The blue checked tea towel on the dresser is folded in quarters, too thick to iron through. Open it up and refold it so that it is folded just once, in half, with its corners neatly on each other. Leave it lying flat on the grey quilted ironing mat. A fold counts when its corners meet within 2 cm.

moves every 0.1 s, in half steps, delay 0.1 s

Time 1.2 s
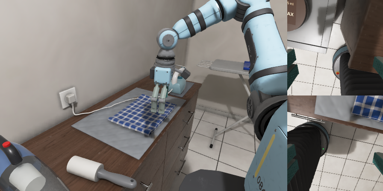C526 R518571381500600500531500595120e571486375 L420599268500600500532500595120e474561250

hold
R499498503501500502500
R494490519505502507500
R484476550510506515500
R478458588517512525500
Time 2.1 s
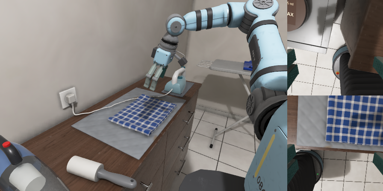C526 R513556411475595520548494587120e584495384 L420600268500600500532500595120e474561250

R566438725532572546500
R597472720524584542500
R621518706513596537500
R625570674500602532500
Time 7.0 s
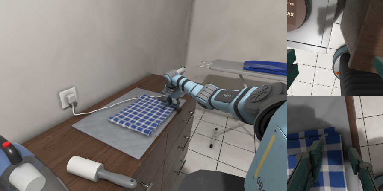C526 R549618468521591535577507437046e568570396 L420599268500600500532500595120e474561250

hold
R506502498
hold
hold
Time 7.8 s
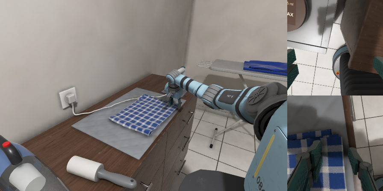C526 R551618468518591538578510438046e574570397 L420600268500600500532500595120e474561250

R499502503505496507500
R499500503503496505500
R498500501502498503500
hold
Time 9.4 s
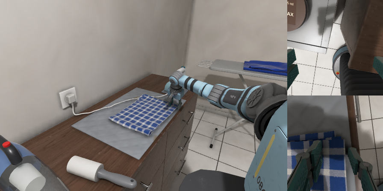C526 R551619469513590542579515441046e580569397 L420599268500600500532500595120e474561250

R500498500
R500498500
hold
hold
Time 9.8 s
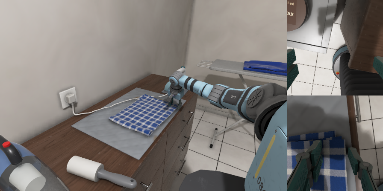C526 R551619469513590542579516441046e580569397 L420599268500600500532500595120e474561250

hold
hold
R496500505
R488500511
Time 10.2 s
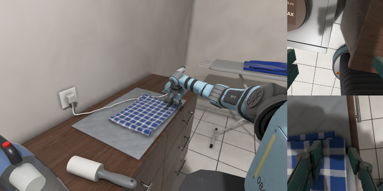C526 R551619469513590542579516441046e580569397 L420599268500600500532500595120e474561250

R484500511
R482500510
hold
hold
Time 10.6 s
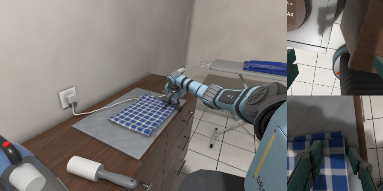C526 R548619471513590541579515441046e574570397 L420599268500600500532500595120e474561250

hold
R500500500501500502460
R500500500500500500460
R500498500500500500460
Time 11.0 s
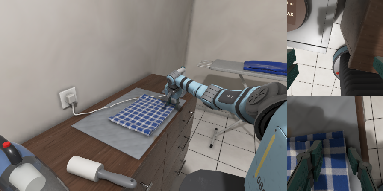C526 R548619471513590542579516441039e573570397 L420599268500600500532500595120e474561250

R500500500500500500490
R500502500500500500492
R502504499500500500495
hold
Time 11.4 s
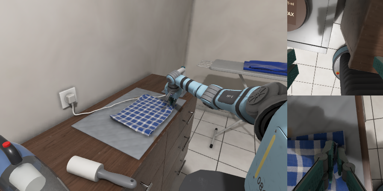C526 R548618471513590542579516441005e573570397 L420599268500600500532500595120e474561250

hold
hold
hold
hold
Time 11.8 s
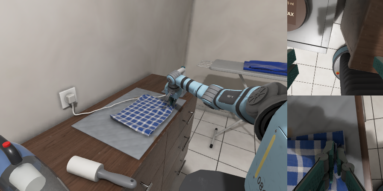C526 R548618471513590542579516441003e574570397 L420599268500600500532500595120e474561250

hold
R502482496499500498500
R500462490497498499500
R499446481491492501500
R495440472484484501500
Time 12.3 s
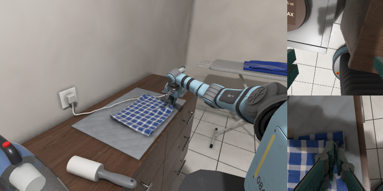C526 R548615470513590542580516442003e575568397 L420600268500600500532500595120e474561250

R491446470480482502500
R492462474482484503500
R492474481487488502500
R494482487491492501500
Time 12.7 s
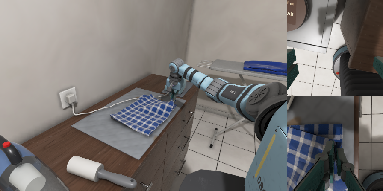C526 R546605465507594533585511449003e577563399 L420599268500600500532500595120e474561250

R497492492493496500500
R501496497497498499500
hold
hold
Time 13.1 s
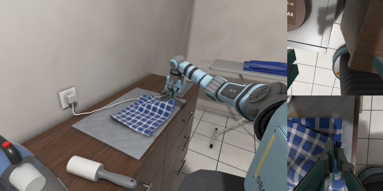C526 R545602463506596528587509452003e576562399 L420599268500600500532500595120e474561250

hold
hold
R493486490502490499500 L496496501501500504500
R484470480502482499500 L492492503504500509500
R477452470502472499500 L486486505506500515500
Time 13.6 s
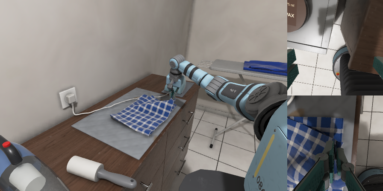C526 R544601462505595530589509456003e577561399 L419599268498600500532500595120e474561250

R472440463502466496500 L483482504506500520500
R469434458502460496500 L483480504508500522500
R467434460502460496500 L485478503508500522500
R468436461502462499500 L488478504508500522500
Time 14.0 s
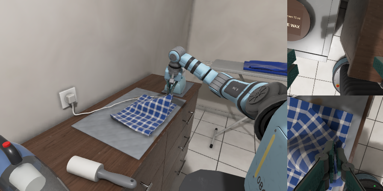C526 R538588455500594533597508478003e581558400 L416595269484599505532500595120e475566250

R468436461504462499500 L491476504506500523500
R468438461504460502500 L494476502508500522500
R472442463506462505500 L496474501508500522500
R472444463507462507500 L499474498508500522500
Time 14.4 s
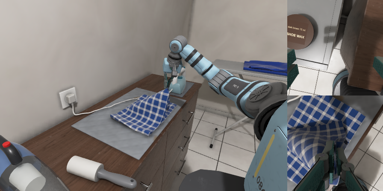C526 R531575447490593535600508506003e580555401 L414590270469594510531500595120e477571249

R469446463507462507500 L502472499508500522500
R464454462509462506500 L504472499508500522500
R457462459512462506500 L504472499508500522500
R453470457512462506500 L508472497508500522500
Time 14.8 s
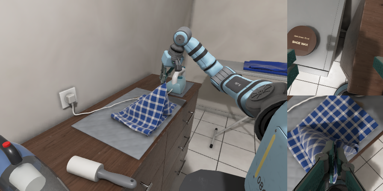C526 R525565439478590537594511531003e581552401 L415584270454587515531500595120e480577248

R450472456513462508500 L511472495508500522500
R449476455513462508500 L514470495506500520500
R448476453513462508500 L515470494506500520500
R448478456510462508500 L514476495504500517500
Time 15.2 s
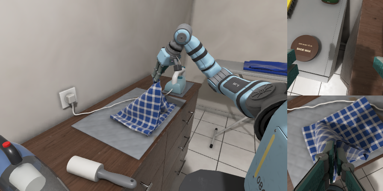C526 R515560430464585538583510555003e578553401 L417578269441578520531500595120e483582247

R449478458511462509500 L510484498504500512500
R448478456513462508500 L506492498
R448478456513464508500
R448478456513464508500 L499500498
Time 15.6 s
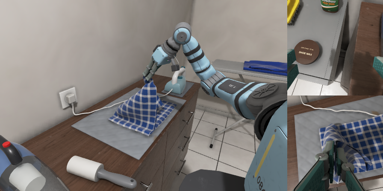C526 R505556421450580534565508576003e572556400 L419575268435573521531500595120e485585247

R449480455513464508500
R449488450513462508500
R450496449512462506500
R451508447511462502500
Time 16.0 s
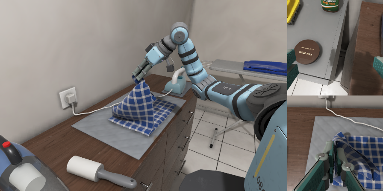C526 R494553412438574527543503590003e563560399 L419575268435573521531500595120e484585247

R451516444510462500500
R450522442510462500500
R452524441510462500500
R452524441512462499500
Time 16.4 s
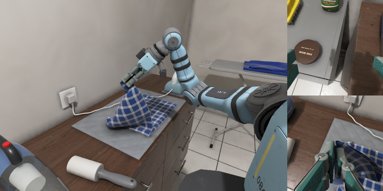C526 R484556400432572515518496598003e554566395 L419575268435573521531500595120e484585247

R452524441510462500500
R453524440511464502500
R455526439511464502500
R464532437513464501500
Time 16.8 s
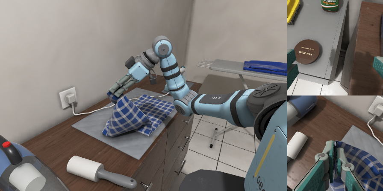C526 R474561388430571503492487599003e544572388 L419575268435573521531500595120e484585247

R473538436512462499500
R482544435512462499500
R486546434512462499500
R491548434512464499500
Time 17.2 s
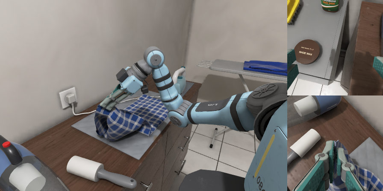C526 R468570375431572491466479592003e538580380 L419575268435573521531500595120e484585247

R491550434512464499500
R489552432513464501500
R491554431513464501500
R495562430514464500500
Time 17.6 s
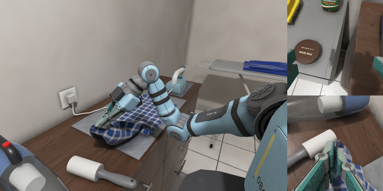C526 R466581361434573481445470578003e535589370 L419575268435573521531500595120e484585247

R499572432516466501500
R504580432521470502500
R506576435524474503500
R505558448528486502500
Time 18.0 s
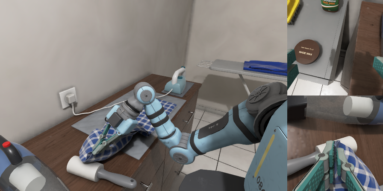C526 R465596347438575476429460559003e536599355 L419575268435573521531500595120e484585247

R504540463531496503500
R505526475528500502500
R503520483520498501500
R503518486510496498500
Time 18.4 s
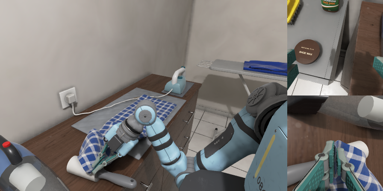C526 R466604339438577488428449547003e537606333 L419575268435573521531500595120e484585247

R502516489502494496500
R500510493
R501504497499496498500
hold
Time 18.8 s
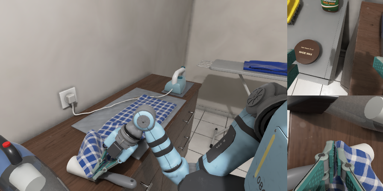C526 R466607337439579488426449543003e538606328 L419575268435573521531500595120e484585247

hold
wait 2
R497500499
hold
hold
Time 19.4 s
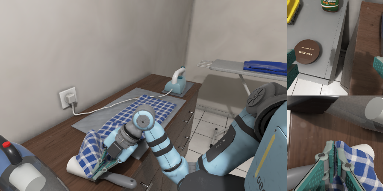C526 R466607337440579487425450543003e538606328 L419575268435573521531500595120e484585247

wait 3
R500500500500500500527
R500498500
hold
R500494500501500502500
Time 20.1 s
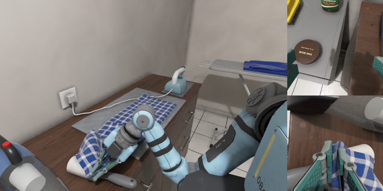C526 R466607337440579487425450543015e537606328 L419575268435573521531500595120e484585247

R511486502500500507500
R523472508497500514500
R531458524493500515500
R536448541489502512500
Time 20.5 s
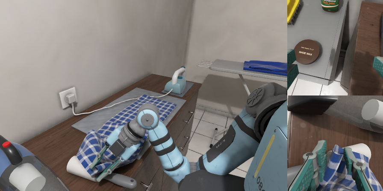C526 R468604338436576487428446543030e539607330 L419575268435573521531500595120e484585247

R535448561490508507500
R532450575493512500520
R529452580497516495500
R527452581501518494500
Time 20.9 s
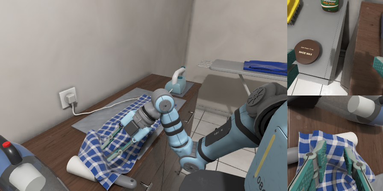C526 R475593349431571487433445550031e545604355 L419575268435573521531500595120e484585247

R524458573501518494500
R521464558502516496500
R516474545502512496500
R511484529501508497500
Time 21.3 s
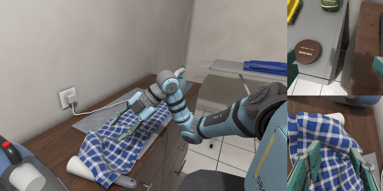C526 R481585364433574495438447558050e549593375 L419575268435573521531500595120e484585247

R504490517502506499500
hold
hold
hold
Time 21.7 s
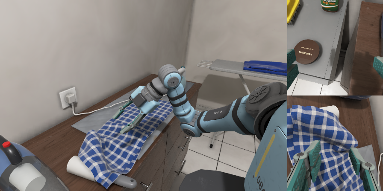C526 R482582368434575499440447560050e550590379 L419575268435573521531500595120e484585247

R508500522491518501500
R516498547482540505500
R527498574471562511500
R532496592465578512500
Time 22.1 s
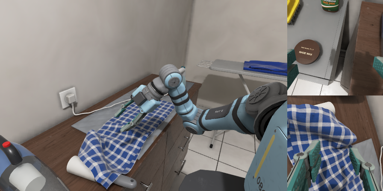C526 R483582372433574503449451571050e555588382 L419575268435573521531500595120e484585247

R535496600460584513500
R532496599460584513500
R531496598460586513500
R531494600460588513500
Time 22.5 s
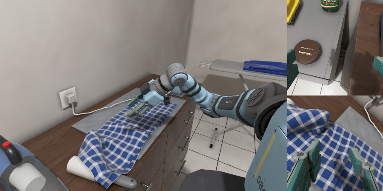C526 R490582392433571522502472596050e574576394 L419575269435573521531500595120e484585247

R532494602460588513500
R532494602461586515500
R532496599461586515500
R534500598460588516500
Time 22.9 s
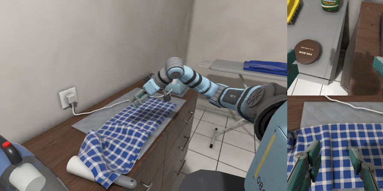C526 R496581413445574539559502580050e579568397 L419575268435573521531500595120e484585247

R534506588461584525500
R536510584464584532500
R539512580466582536500
R539514578466582536500
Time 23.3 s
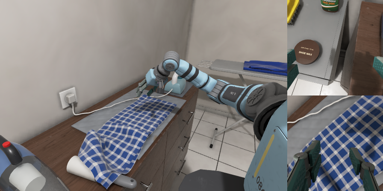C526 R503581432458579545590532528050e580564399 L419575268435573521531500595120e484585247

R538514576468582534500
R538516576466584536500
R536516577469582539500
R536516577468582542500
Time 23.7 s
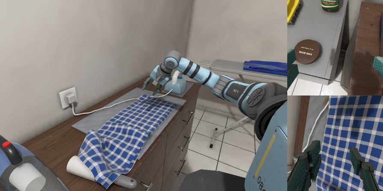C526 R511584448465581548578553466050e583560399 L419575268435573521531500595120e484585247

R538516576469580543500
R540518575471578547500
R537520571473578548500
R536520565473576548500
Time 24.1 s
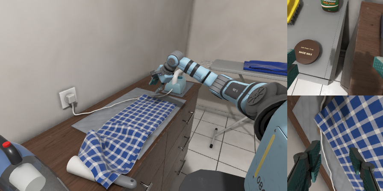C526 R519587464467581548526557422050e582559400 L419575268435573521531500595120e484585247

R533522562473578548500
R533524558473578548500
R532522556471578547500
R530522554471578547500
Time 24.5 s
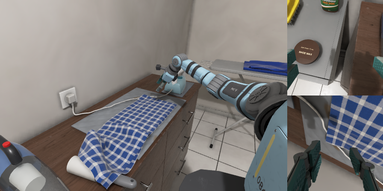C526 R527591478466580550463537415050e578560400 L419575268435573521531500595120e484585247

R524520545476564536500
R516516533484548526500
R506510520489530515500
R500506507493516507500
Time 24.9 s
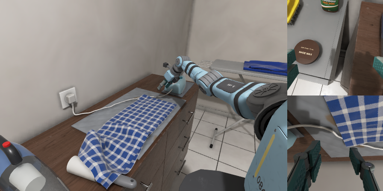C526 R533595488467580551422507438050e568555400 L419575269435573521531500595120e484585247

R493504500497506502500
R494502499
hold
hold
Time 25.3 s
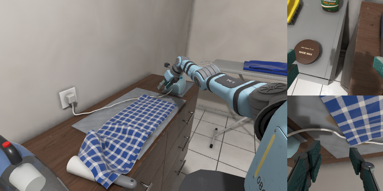C526 R534596489468580551417502444050e564550401 L419575268435573521531500595120e484585247

hold
hold
R499504498 L502504499
R499516498e503522501 L500516500e501518497
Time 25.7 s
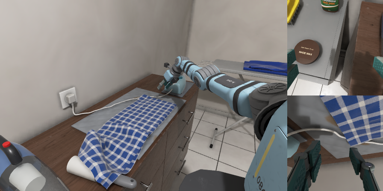C526 R533596489468580551417502444050e564550401 L419575268435573521531500595120e484585247

R500532500e503538501 L500532500e499534498
R500548500e500548500 L500548500e501550497
R500554500e500548500 L500554500e505554497
R500550500e500544500 L500550500e505550497
